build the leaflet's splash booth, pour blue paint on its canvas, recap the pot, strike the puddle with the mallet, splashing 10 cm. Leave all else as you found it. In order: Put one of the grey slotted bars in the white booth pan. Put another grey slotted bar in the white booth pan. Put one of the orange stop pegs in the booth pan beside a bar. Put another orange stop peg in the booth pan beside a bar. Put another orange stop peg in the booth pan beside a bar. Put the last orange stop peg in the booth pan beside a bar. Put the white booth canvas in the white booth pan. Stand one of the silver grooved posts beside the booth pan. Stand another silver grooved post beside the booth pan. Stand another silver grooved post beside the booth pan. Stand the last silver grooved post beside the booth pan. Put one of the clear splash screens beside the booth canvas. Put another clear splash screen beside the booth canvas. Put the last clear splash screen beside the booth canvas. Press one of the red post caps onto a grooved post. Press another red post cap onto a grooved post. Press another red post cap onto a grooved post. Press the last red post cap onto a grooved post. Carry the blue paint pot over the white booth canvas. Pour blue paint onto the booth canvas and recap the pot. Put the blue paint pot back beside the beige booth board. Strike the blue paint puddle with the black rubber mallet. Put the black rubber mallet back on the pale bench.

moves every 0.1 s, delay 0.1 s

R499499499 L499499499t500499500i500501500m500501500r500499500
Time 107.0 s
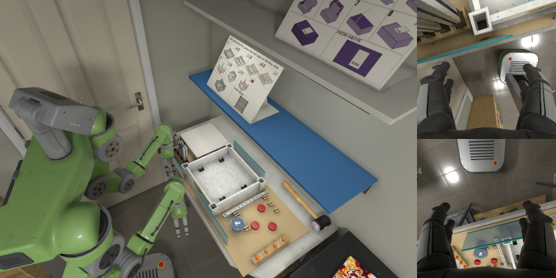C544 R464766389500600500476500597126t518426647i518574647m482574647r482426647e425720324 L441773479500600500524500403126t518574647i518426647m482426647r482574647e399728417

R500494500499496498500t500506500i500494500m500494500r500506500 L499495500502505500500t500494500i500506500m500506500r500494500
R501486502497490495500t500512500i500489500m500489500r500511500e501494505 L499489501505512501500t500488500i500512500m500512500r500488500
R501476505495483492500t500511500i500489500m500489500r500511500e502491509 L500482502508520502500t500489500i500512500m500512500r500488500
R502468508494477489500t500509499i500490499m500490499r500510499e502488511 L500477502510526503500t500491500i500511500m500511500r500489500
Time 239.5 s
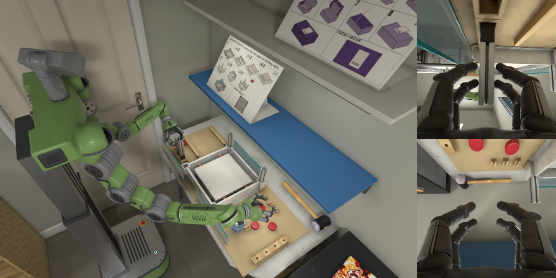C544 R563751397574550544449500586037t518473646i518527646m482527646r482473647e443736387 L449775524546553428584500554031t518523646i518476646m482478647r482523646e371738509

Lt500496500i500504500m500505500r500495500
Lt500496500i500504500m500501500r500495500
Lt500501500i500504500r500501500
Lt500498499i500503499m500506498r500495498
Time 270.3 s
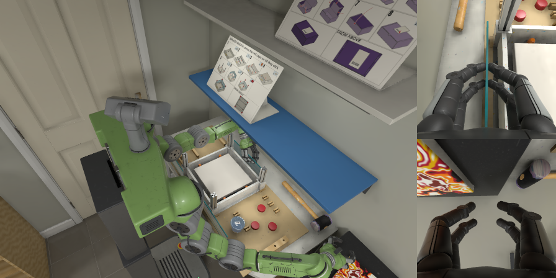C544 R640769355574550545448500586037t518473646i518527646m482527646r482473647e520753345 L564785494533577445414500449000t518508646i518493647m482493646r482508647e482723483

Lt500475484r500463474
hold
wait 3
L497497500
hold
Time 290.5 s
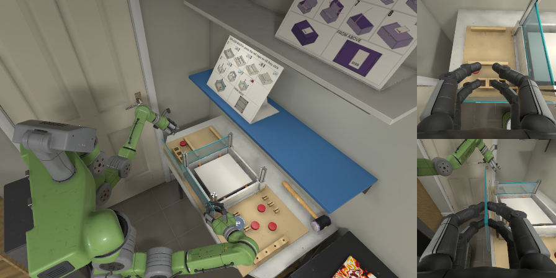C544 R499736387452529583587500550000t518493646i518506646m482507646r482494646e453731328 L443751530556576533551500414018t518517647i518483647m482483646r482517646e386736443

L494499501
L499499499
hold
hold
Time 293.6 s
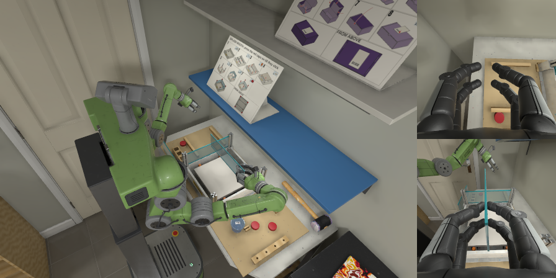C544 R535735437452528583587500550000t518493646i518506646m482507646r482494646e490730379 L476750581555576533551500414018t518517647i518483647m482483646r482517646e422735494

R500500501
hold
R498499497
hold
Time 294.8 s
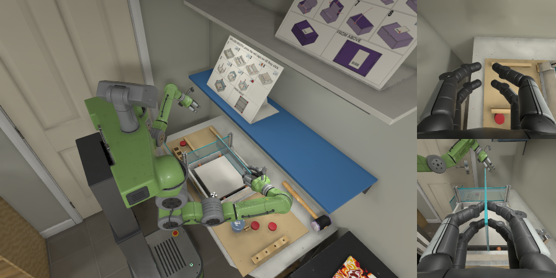C544 R546748446449521583586500552000t518493646i518506646m482507646r482494646e501736382 L476751582555577533551500414018t518517647i518483647m482483646r482517646e422735494

R530488534
R530485534499501498500
R528485533499501498500
R522490526499502499500
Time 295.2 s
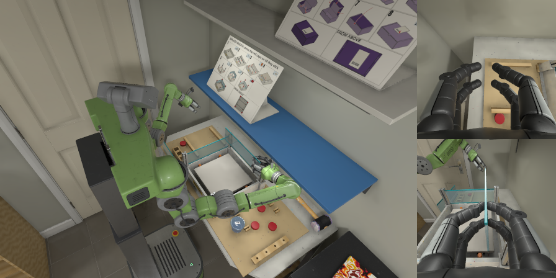C544 R559744461449525583585501552000t518493646i518506646m482507646r482494646e516732390 L476751582555577533551500414018t518517647i518483647m482483646r482517646e422735494

R516494518499502499500
R508497509
hold
hold
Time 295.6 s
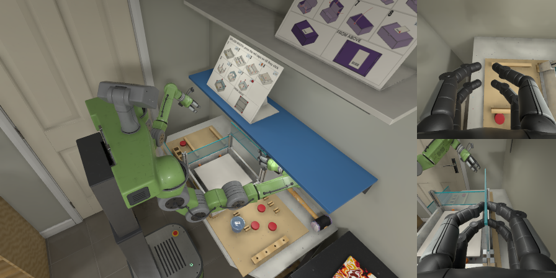C544 R567742469450527582586501551000t518493646i518506646m482507646r482494646e524726395 L476751582555577533551500414018t518517647i518483647m482483646r482517646e422735494

hold
hold
hold
R500499499
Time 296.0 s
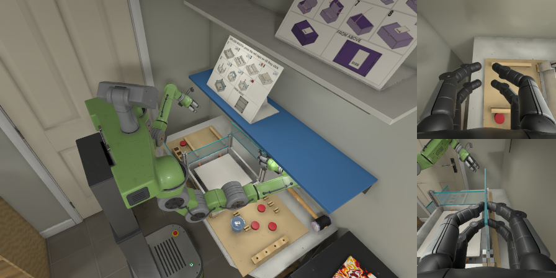C544 R567742469451527583586501551000t518493646i518506646m482507646r482494646e523726395 L476751582555577533551500414018t518517647i518483647m482483646r482517646e422735494

R501499499
R500499498
hold
hold
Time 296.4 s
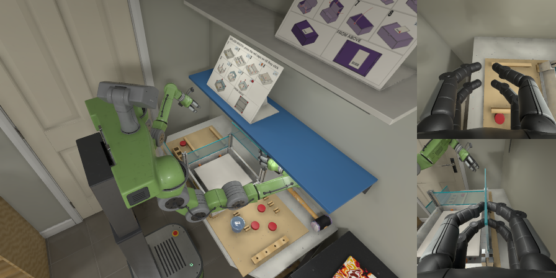C544 R567742469451527583586501551000t518493646i518506646m482507646r482494646e524726395 L476751582555577533551500414018t518517647i518483647m482483646r482517646e422735494

hold
R498503498501501502500
R497506497
R497507498501501502500
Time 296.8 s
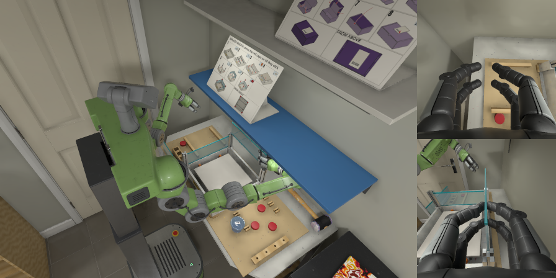C544 R567743469451526583587502550000t518493646i518506646m482507646r482494646e523727395 L476751582555577533551500414018t518517647i518483647m482483646r482517646e422735494

R498506499
R499506499
R499506499
hold
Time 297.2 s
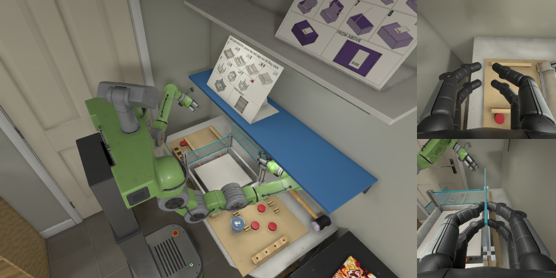C544 R567746469452526584587503549000t518493646i518506646m482507646r482494646e523728394 L476751582555577533551500414018t518517647i518483647m482483646r482517646e422735494

hold
hold
hold
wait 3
R499509498
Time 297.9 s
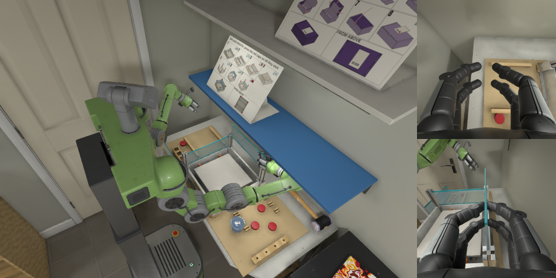C544 R567747469452526584587503549000t518493646i518506646m482507646r482494646e523729394 L476751582555577533551500414018t518517647i518483647m482483646r482517646e422735494

R499521498
R499528499501500500500i500463473m500464475r500535476
R499528499
R499529499
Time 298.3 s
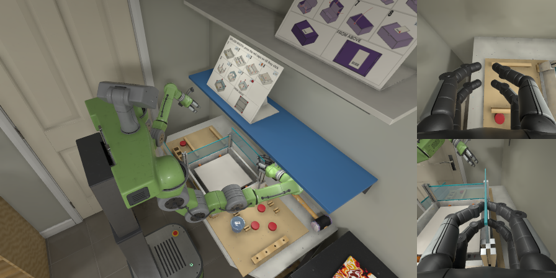C544 R567756469451525584587502550000t518493646i518506646m482507646r482494646e523731395 L476751582555577533551500414018t518517647i518483647m482483646r482517646e422735494

R499528499
R499524499
R498519498
R498514498
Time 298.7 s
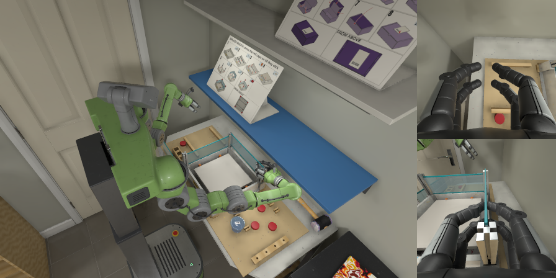C544 R567767469451525584587502550000t518493646i518506646m482507646r482494646e525734395 L476751582555577533551500414018t518517647i518483647m482483646r482517646e422735494

R499510499
R499505499
hold
hold
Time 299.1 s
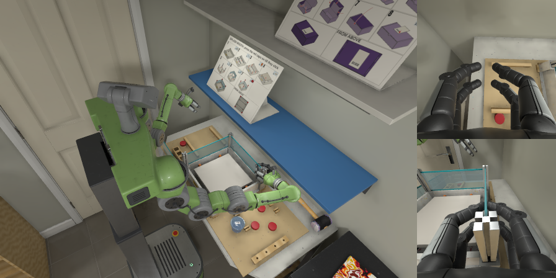C544 R567771469451525584587502550000t518493646i518506646m482507646r482494646e525735395 L476751582555577533551500414018t518517647i518483647m482483646r482517646e422735494

hold
R498499499500500500500t500513493i500479489m500480489r500519490
Rt500499500i500499500m500499500r500501500
Ri500501500m500501500r500499500
Rt500499500i500501500m500501500r500499500
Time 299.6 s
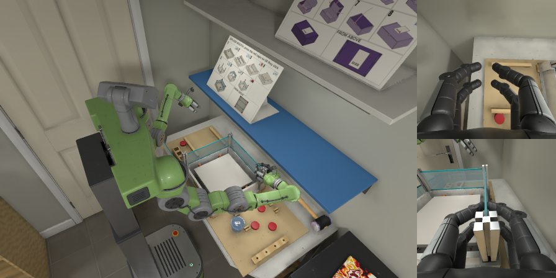C544 R567771469452526584587502550000t518492646i518507647m482508646r482493646e525735395 L476751582555577533551500414018t518517647i518483647m482483646r482517646e422735494

Rt500499499i500501499m500501499r500499499
R499499499t500498499i500502499m500501499r500498499
Rt500493500i500508499m500507500r500491500
Ri500508500m500508500
Rt500495501m500506501
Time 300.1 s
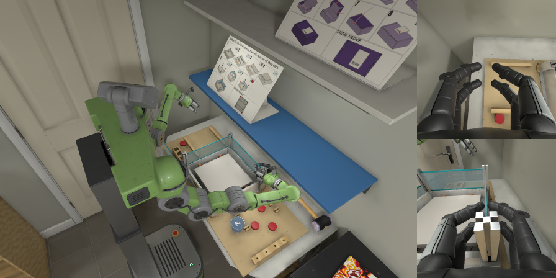C544 R567771469451526584587502550007t518488646i518511646m482512646r482490646e525735395 L476751582555577533551500414018t518517647i518483647m482483646r482517646e422735494

Ri500502501m500502501
R500493498 L502499494
R501482495 L507499486
R502472492 L513499476
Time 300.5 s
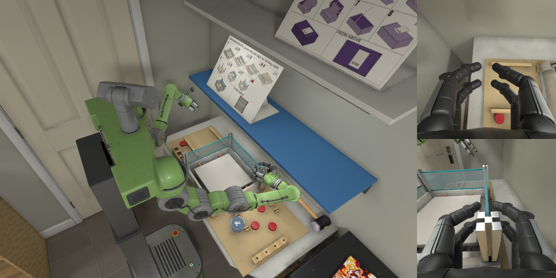C544 R567770469452526584587502550018t518483646i518517647m482517647r482483647e525735395 L477751581555577533551500414018t518517647i518483647m482483646r482517646e422735493

R503465491 L518499467
R500463490501499500500 L519499465
R492464488502499501500 L516499471
R481471485503499502500 L510499481
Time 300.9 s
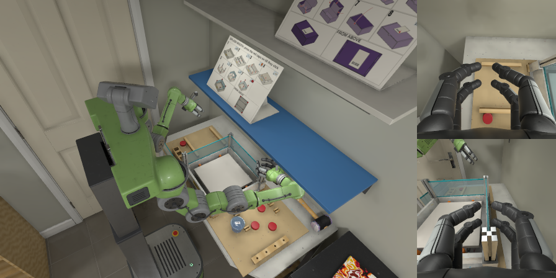C544 R568757465452526584587502550017t518483646i518517647m482517647r482483647e524731393 L484751569555577533552500414018t518517647i518483647m482483646r482517646e422737485

R468481480e489501495 L504500492e503510501
R460488477
R457490475500500500500
R461491476499499500500
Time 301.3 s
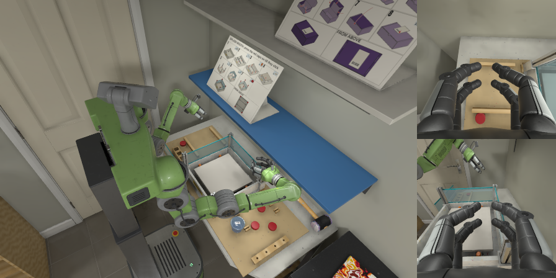C544 R557748457451523584587502550017t518483646i518517647m482517647r482483647e512732388 L487751564555577533551500414018t518517647i518483647m482483646r482517646e423740483

R469493480499499500500
R480496488499499500500
R491499495
hold
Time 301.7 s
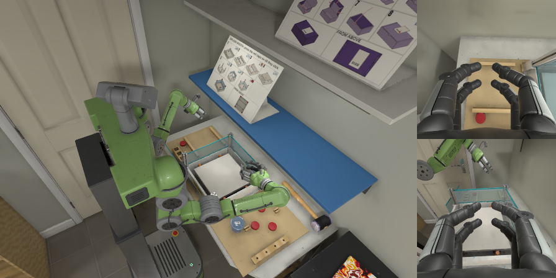C544 R543745449453525584587502549017t518483646i518517647m482517647r482483647e498734383 L486751564555577533551500414018t518517647i518483647m482483646r482517646e423740483

hold
L499499499
hold
hold
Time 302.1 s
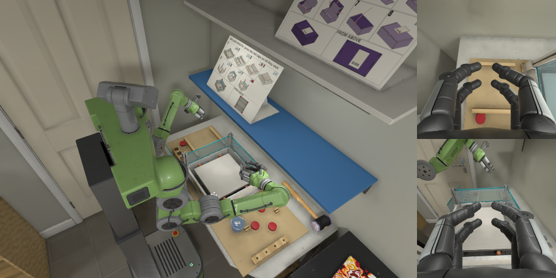C544 R543745449451525584587502550017t518483646i518517647m482517647r482483647e498734383 L487751565555577533551500414018t518517647i518483647m482483646r482517646e423740483

B496505500
B488514500
B480523500
B472532500
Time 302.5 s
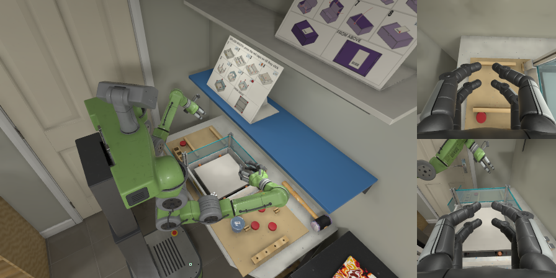C544 R542745450451525584587503550017t518483646i518517647m482517647r482483647e495734384 L485751565555577533551500414018t518517647i518483647m482483646r482517646e420740484

B466539500
B461545499
B458548499
B457549499
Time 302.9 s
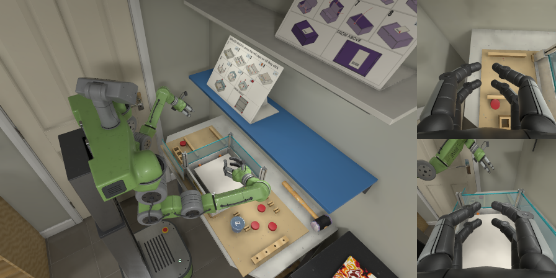C544 R520745457451525584587502550017t518483646i518517647m482517647r482483647e474734391 L463751572555577533551500414018t518517647i518483647m482483646r482517646e400740491

B458547500
B461544500
B465540500
B471534500
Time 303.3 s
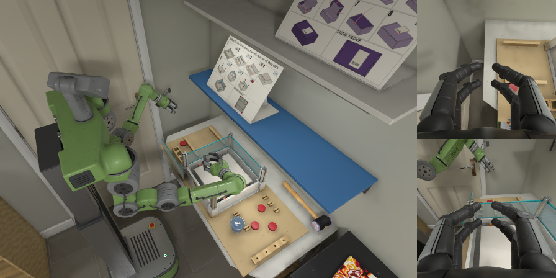C544 R494745465452525584587502550017t518483646i518517647m482517647r482483647e449734399 L438751581555577533551499414018t518517647i518483647m482483646r482517646e374740499

B478526500
B486516500
hold
hold
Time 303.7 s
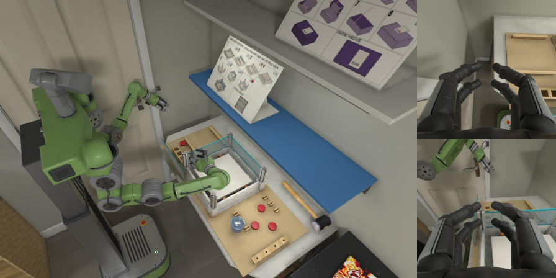C544 R479744470452526584587502550017t518483646i518517647m482517647r482483647e435734404 L423751586556576532551499414018t518517647i518483647m482483646r482517646e360740504

hold
hold
hold
R495497501500500499500
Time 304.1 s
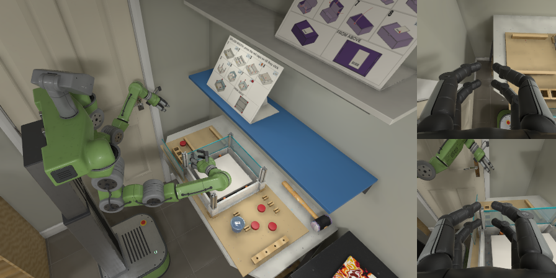C544 R481745470451525584587503550017t518483646i518517647m482517647r482483647e435734404 L425751585555577533551500414018t518517647i518483647m482483646r482517646e360740504

R497498500
hold
hold
hold
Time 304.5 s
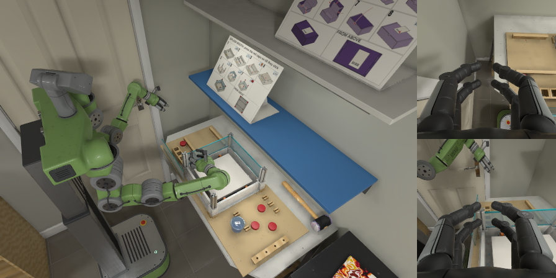C544 R480745470452526584587502550017t518483646i518517647m482517647r482483647e434734404 L423751586555577533551500414018t518517647i518483647m482483646r482517646e360740504

R491496508495500497500
R480492518489499493500e488501507 Le500499500
R470492528483498490500
R465495534479498487500
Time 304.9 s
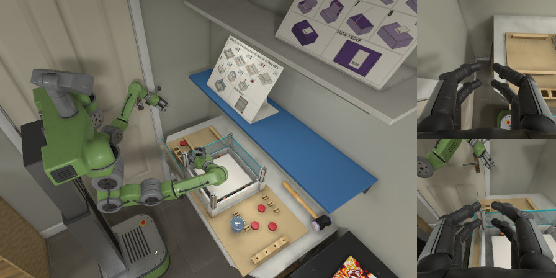C544 R477744474453534581587502550017t518483646i518517647m482517647r482483647e432734405 L424751585555577533551500414018t518517647i518483647m482483646r482517646e360740504

R462503537476498486500
R462512535475498485500
R463518532476499485500
R465523528476500485500
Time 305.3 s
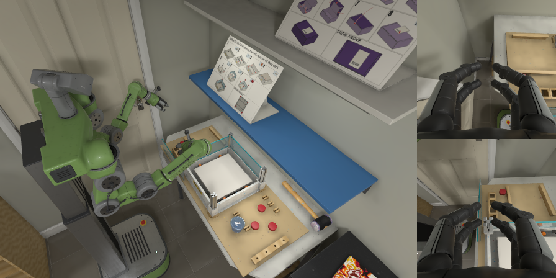C544 R461746488461568562585502552017t518483646i518517647m482517647r482483647e424732413 L424751586555577533551500414018t518517647i518483647m482483646r482517646e360740504

R468528523475501484500
R473532517474501483500
R482537507474501483500
R490541499475501484500
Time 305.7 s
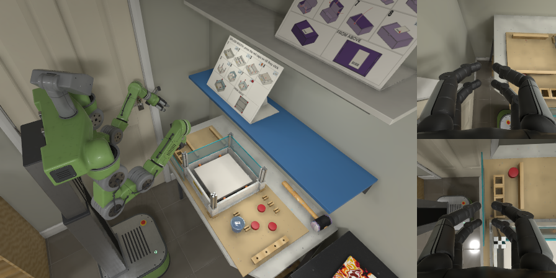C544 R448759498480593532586501551017t518483646i518517647m482517647r482483647e418731422 L424751586555577533551500414018t518517647i518483647m482483646r482517646e360740504

R497536493480501487500
R500527491486500491500
R501515493493500495500
hold
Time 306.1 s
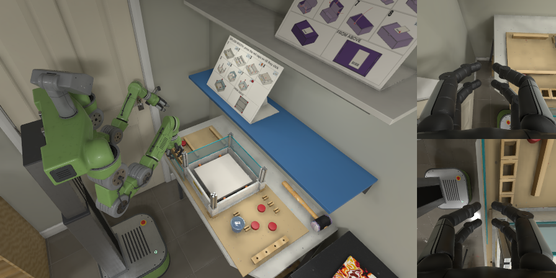C544 R447774496498600502587500550017t518483646i518517647m482517647r482483647e415733428 L424751586555577533551500414018t518517647i518483647m482483646r482517646e360740504

hold
hold
hold
hold
R500500499
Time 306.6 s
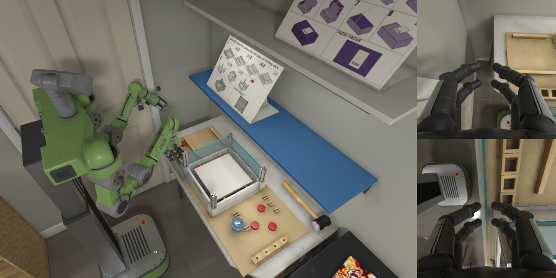C544 R447776496500600500587500550017t518483646i518517647m482517647r482483647e414734429 L424751586555577533551500414018t518517647i518483647m482483646r482517646e360740504

R500501499
hold
hold
hold
R499504499
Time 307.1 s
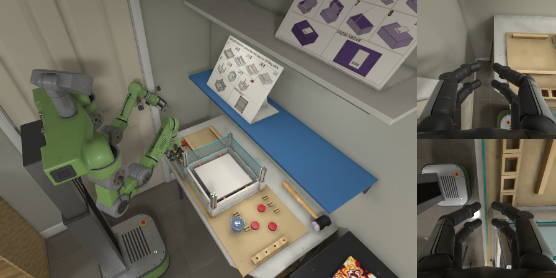C544 R447776496500600500587500550017t518483646i518517647m482517647r482483647e414734429 L424751586555577533551500414018t518517647i518483647m482483646r482517646e360740504

R499510499
R499512499
R499511500
R500507499
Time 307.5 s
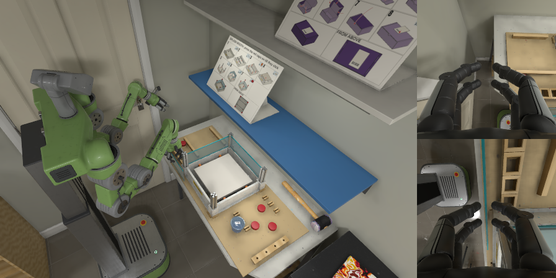C544 R447780496500600500587500550017t518483646i518517647m482517647r482483647e414736428 L424751586555577533551500414018t518517647i518483647m482483646r482517646e360740504

hold
hold
R499499499t500502500i500496500m500496500r500503500
Rt500505500i500494500m500494500r500505500
Rm500494500
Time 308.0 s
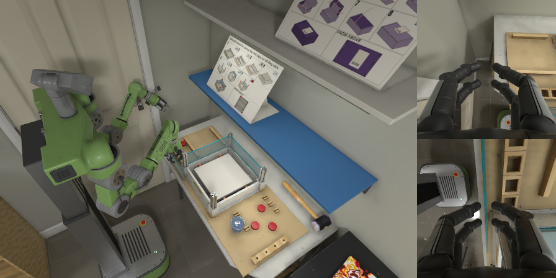C544 R447782496500600500587500550016t518484646i518516647m482517647r482483647e414737428 L424751586555577533551500414018t518517647i518483647m482483646r482517646e360740504

Rt500505500i500494500m500494500r500505500
Rt500505500i500494500m500494500r500505500
Rt500505500i500494499m500494499r500505500
Rt500505500i500495499m500495499r500505500
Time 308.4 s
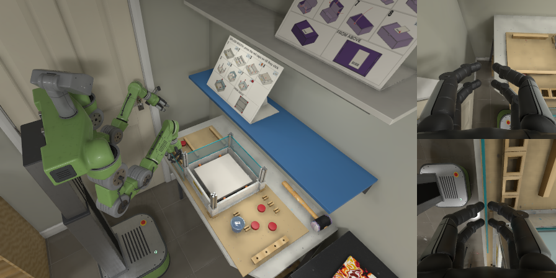C544 R447782496500600500587500550003t518490647i518509647m482509647r482489647e414737428 L424751586555577533551500414018t518517647i518483647m482483646r482517646e360740504

Rt500501500i500498499m500498499r500501500
Rt500511495i500483492m500483492r500515493
Rt500520488i500470481m500469481r500528482
Rt500527482i500462472m500461472r500537473
Ri500463473m500463473r500536474
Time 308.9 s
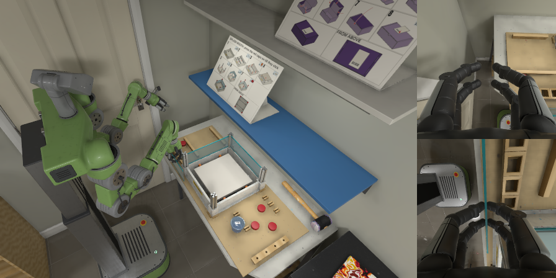C544 R447782496500600500587500550000t518492646i518506646m482506646r482493646e414737428 L424751586555577533551500414018t518517647i518483647m482483646r482517646e360740504

Rt500526484r500535476
hold
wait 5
R500485499
R499470500501501501500
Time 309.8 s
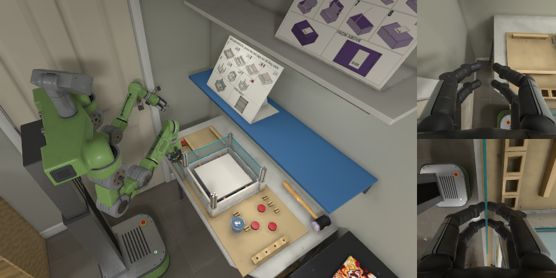C544 R447782496500600500587500550000t518493646i518506646m482506646r482493646e414737428 L424751586555577533551500414018t518517647i518483647m482483646r482517646e360740504

R496460508503509505500
R494456516505517510500e511471515
R497452523508520511500e513474515 Le500500500
R502452525511520510500e513480514
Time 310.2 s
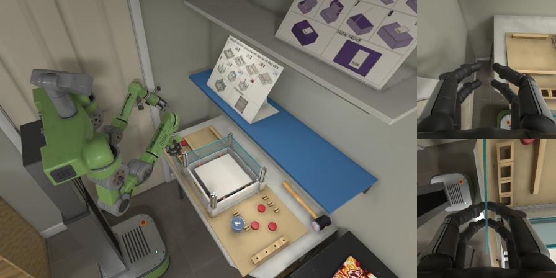C544 R445767500493600504592504539000t518493646i518506646m482506646r482493646e416727431 L424751586555577533551500414018t518517647i518483647m482483646r482517646e360739504

R509452524514518507500e513486509
R516452521516515504500e513489505
R524453516516513499500e513496506 Le500499501
R530456510514512494500
